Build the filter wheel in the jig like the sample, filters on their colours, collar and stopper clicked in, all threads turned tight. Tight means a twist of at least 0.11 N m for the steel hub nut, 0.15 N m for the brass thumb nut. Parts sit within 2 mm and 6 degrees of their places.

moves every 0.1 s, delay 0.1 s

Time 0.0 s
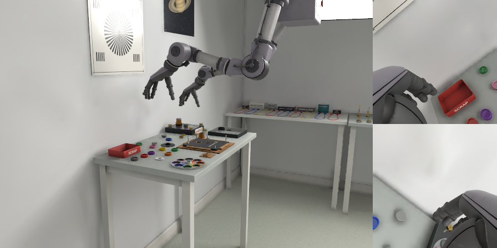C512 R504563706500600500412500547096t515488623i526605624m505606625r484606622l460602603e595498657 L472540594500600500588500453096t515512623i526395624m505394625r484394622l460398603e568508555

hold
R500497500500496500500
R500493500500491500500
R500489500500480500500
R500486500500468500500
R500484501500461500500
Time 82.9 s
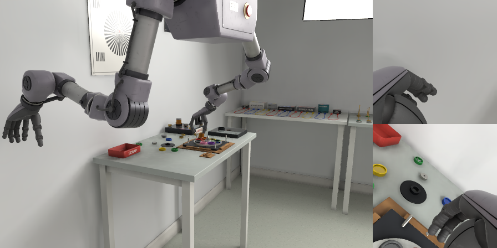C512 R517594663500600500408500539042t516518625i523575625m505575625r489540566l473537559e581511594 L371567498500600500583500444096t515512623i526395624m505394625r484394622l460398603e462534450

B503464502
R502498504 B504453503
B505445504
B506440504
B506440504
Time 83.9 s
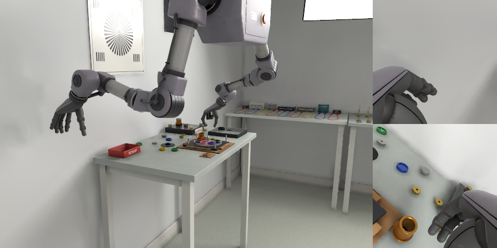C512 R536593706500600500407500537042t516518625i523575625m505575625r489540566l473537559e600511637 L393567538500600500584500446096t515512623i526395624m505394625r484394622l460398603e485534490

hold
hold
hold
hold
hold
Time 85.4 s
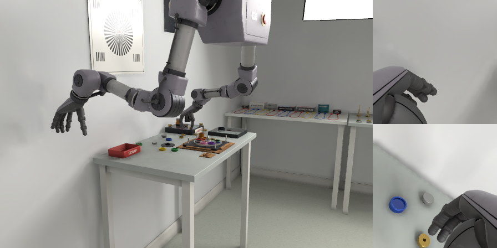C512 R498596697500600500415500553042t515518625i523575625m505575625r489540566l473537559e573528626 L393567538500600500584500446096t515512623i526395624m505394625r484394622l460398603e485534492

R447514487500507500500
R455514488500506500500
R467513491501504500500
R480511494501502500500
R492507498
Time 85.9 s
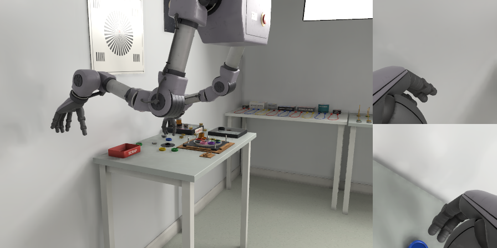C512 R474604691500600500421500561041t515518625i523575625m505575625r489540566l473537559e545528620 L393567537500600500584500446096t515512623i526395624m505394625r484394622l460398603e485534492

hold
hold
hold
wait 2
R500502500
R500505501
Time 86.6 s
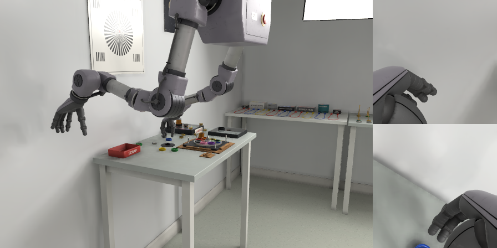C512 R473605691500600500421499561041t515518625i523575625m505575625r489540566l473537559e542528619 L393567538500600500584500446096t515512623i526395624m505394625r484394622l460398603e485534492

R500508500
R500509500500501500500
R500509500
R500507500
R500504500
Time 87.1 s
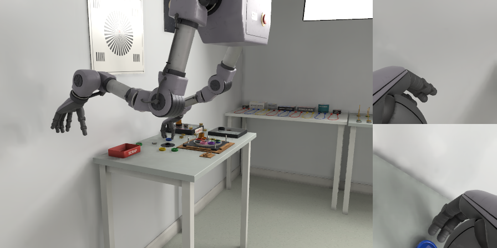C512 R473609691500600500422500562041t515518625i523575625m505575625r489540566l473537559e540527620 L393567537500600500584500446096t515512623i526395624m505394625r484394622l460398603e485534492

hold
hold
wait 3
R500501499
hold
hold
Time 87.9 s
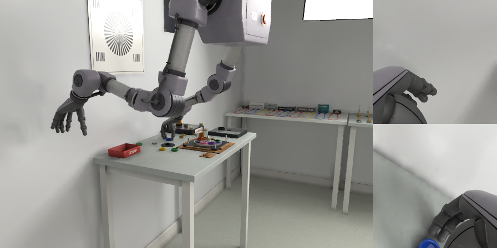C512 R473610691500600500422499562041t515518625i523575625m505575625r489540566l473537559e539526620 L393567538500600500584500446096t515512623i526395624m505394625r484394622l460398603e485534492

hold
Rt500502500i500499500m500498500
Rt500505500i500496500m500495500
Rm500495500
Rt499505500i500496500m500495500
Rt499505500i500496500m500495500
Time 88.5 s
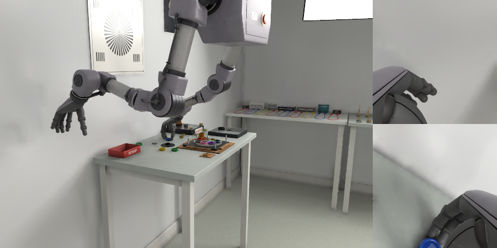C512 R473610690500600500422499562033t516522625i523571625m505570625r489540566l473537559e539526620 L393567538500600500584500446096t515512623i526395624m505394625r484394622l460398603e485534492

Rt499500500i500496500m500500499
Ri500496500m500500499
R500500500t501505499i500501500m500497499
Rt501511498i500499499m500495499r500500498l500500499
Rt501508499i500500499m500497500r500500497l500500497
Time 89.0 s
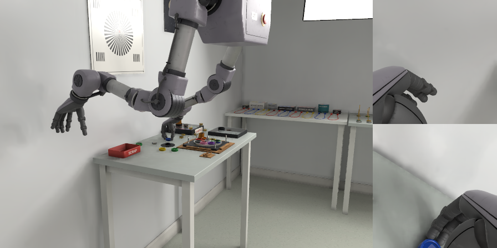C512 R473610690500600500422499562031t515523625i522569625m505569625r489540565l473537559e539526620 L393567538500600500584500446096t515512623i526395624m505394625r484394622l460398603e485534492

R500499500i500498500m500496499r500500497
R500494500t500505499r500500497
R503487499r500501498l500501498
R514478495
R528473490t500506499r500501499
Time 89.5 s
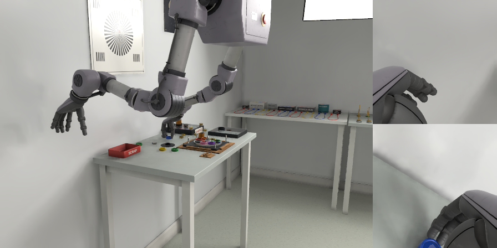C512 R474606690499600500422499562031t515524625i522569625m505569625r489541561l473538555e542527619 L393567538500600500584500446096t515512623i526395624m505394625r484394622l460398603e485534492

R542475484t500507499r500501499
R551480480m500495499l500501499
R554485479t501508498i500497499r500500498
R557488478r500500498
R557491478l500500499
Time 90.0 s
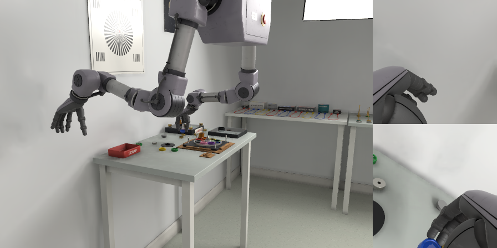C512 R498595681500600501422499562030t515524624i522569625m505569626r488541559l472539554e571534611 L393567538500600500584500446096t515512623i526395624m505394625r484394622l460398603e485534491

R557493477t500507499
R556495476
R556496476
R554498475
R554499473
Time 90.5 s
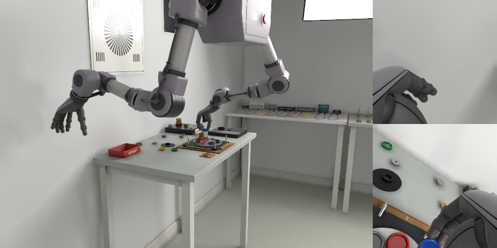C512 R527591668500600501422499562030t515524625i522569625m505569626r488542558l472539553e607524606 L393567538500600500584500446096t515512623i526395624m505394625r484394622l460398603e485534491

R546501472
R533504473
R513510475
R497516477
R487518485
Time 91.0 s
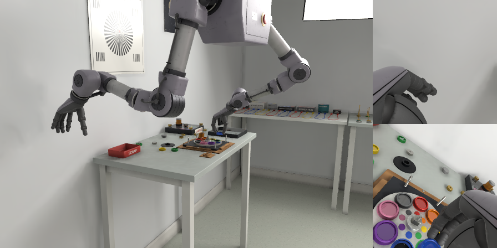C512 R544594654499600501422499562030t515524625i522569625m505569626r488542558l472539553e625511598 L393567538500600500584500446096t515512623i526395624m505394625r484394622l460398603e485534492

R487518492
R493512497
hold
R500501500
hold
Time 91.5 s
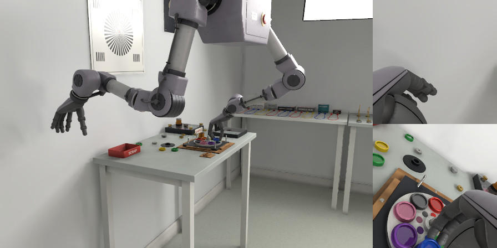C512 R540600650500600500422499562030t515524625i522569625m505569626r488542558l472539553e618519590 L393567538500600500584500446096t515512623i526395624m505394625r484394622l460398603e485534492

Ri500498500m500494498
hold
hold
R500504500
R500508499
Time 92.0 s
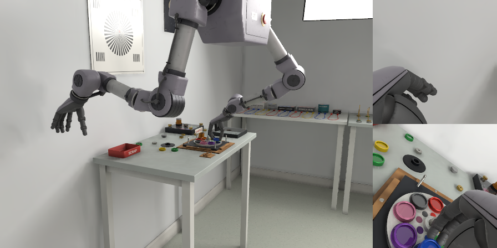C512 R540600650500600500422499562030t515524625i522569625m505569626r488542558l472539553e618519590 L393567538500600500584500446096t515512623i526395624m505394625r484394622l460398603e485534492

R500508499
R500506499
R500504500
hold
R500501500
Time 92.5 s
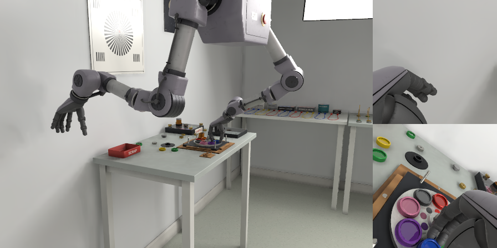C512 R540604650500600500422499562030t515524625i522569625m505569626r488542558l472539553e616520589 L393567538500600500584500446096t515512623i526395624m505394625r484394622l460398603e485534492

hold
hold
hold
Rt500504500i500499500m500497499
Rt500501500i500499500m500499500
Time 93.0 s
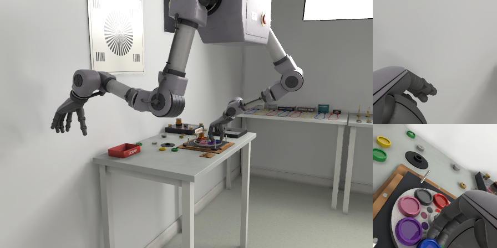C512 R540604650500600500422499562031t515523625i522569625m505569626r488542558l472539553e616520589 L393567538500600500584500446096t515512623i526395624m505394625r484394622l460398603e485534492

Rt500499500i500501500m500501500
Rm500501500
Rt500499500i500502500m500501500
Ri500502500m500501500
Rt500496500i500505500m500505500
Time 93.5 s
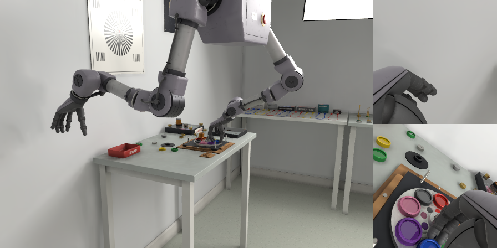C512 R540604650500600500422499562034t514521625i523571625m505570626r488542558l472539553e616520589 L393567538500600500584500446096t515512623i526395624m505394625r484394622l460398603e485534492

Rr500499504l500499503
Rt500498500r500499505l500499504
Rr500499505l500499505
Rr500499504
hold
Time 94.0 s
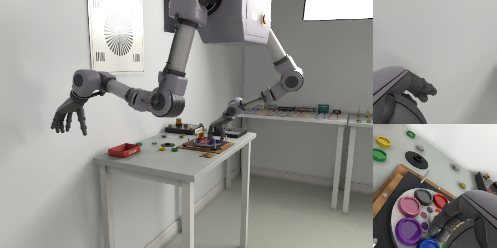C512 R540604650500600500422499562042t514518625i523575625m505575626r489540564l473538558e616520589 L393567538500600500584500446096t515512623i526395624m505394625r484394622l460398603e485534492

R500495500r500500502l500500501
R500485500500499500500
R493479498500495500500
R480478494500490500500
R464484489500483500500
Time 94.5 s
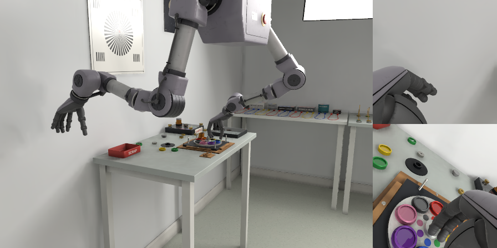C512 R538597649500600500419499558042t514518625i523575625m505575626r489540566l473538559e618519590 L393567538500600500584500446096t515512623i526395624m505394625r484394622l460398603e485534492

R451492485499476500500
R445500483499473499500
R442506483500471500500
R443510483500472500500
R443513483500472500500
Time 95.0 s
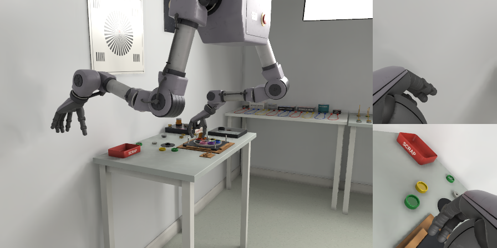C512 R512596642500600501401500517042t514518625i523575625m505575626r489540566l473538559e600529590 L393567537500600500584500446096t515512623i526395624m505394625r484394622l460398603e485534492

R446514483499473500500
R451515485499475500500
R462513488500481500500
R474511492500487501500
R487508496500493500500
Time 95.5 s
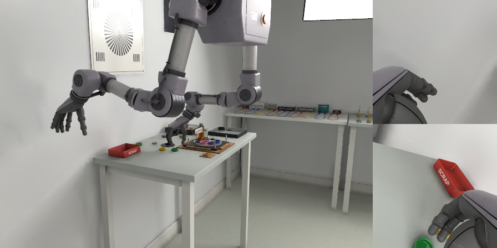C512 R486604634500600500404500473042t514518625i523575625m505575626r489540566l473538559e567537591 L393567538500600500584500446096t515512623i526395624m505394625r484394622l460398603e485534492

R496504499500497500500
hold
hold
hold
R500502501
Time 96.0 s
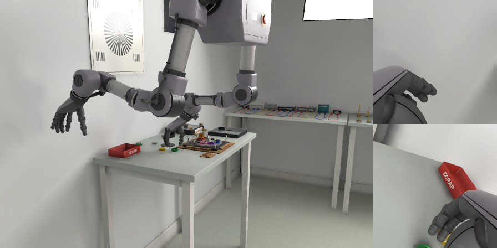C512 R485605633500600500404500471042t514518625i523575625m505575626r489540566l473538559e566537592 L393567538500600500584500446096t515512623i526395624m505394625r484394622l460398603e485534492

R500504501
R499507501
R499509500
R500510500
R501508500
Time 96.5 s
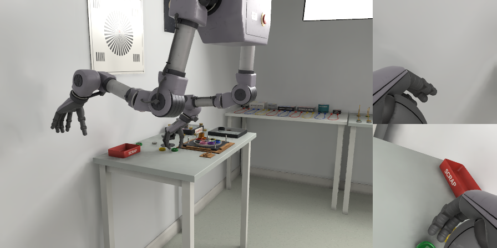C512 R484608634500600500404500471042t514518625i523575625m505575626r489540566l473538559e565537593 L393567538500600500584500446096t515512623i526395624m505394625r484394622l460398603e485534492

R501505500
hold
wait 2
Rt501505500i500496500m500495500
Rt501507500i500495500m500494500
Ri500495500m500494500
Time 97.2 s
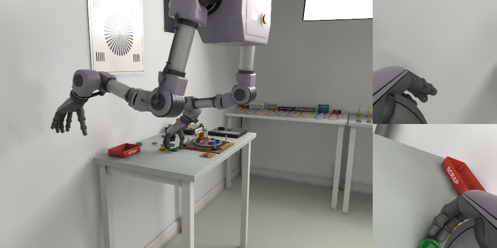C512 R485610634500600500404500471040t515520625i523574625m505574626r489540566l473538559e564537593 L393567538500600500584500446096t515512623i526395624m505394625r484394622l460398603e485534492

Rt500506500i499495500m500494500
Rt500501499i499495500m500499499
Rt500505499i500499500m500497499
Rt501510498i500498499m500496498r500500497l500500498
hold
